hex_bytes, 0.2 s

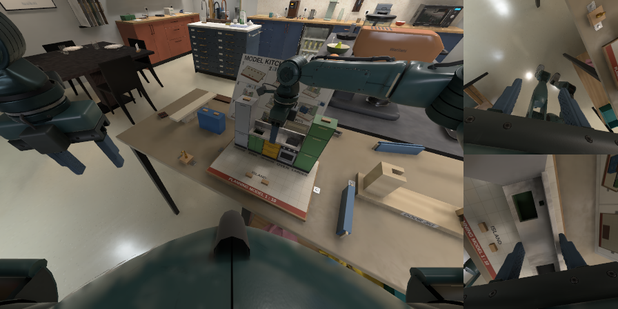R 156 351 427, 0 100 0, 50 0 87, 55. L -267 238 198, 0 100 1, 97 0 25, 62. Base. Head 0 47. Camera 467, 0 73 68, 100 0 0

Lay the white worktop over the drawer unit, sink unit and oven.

80580B7C17FC81380195A800800800800800800703800800800800800
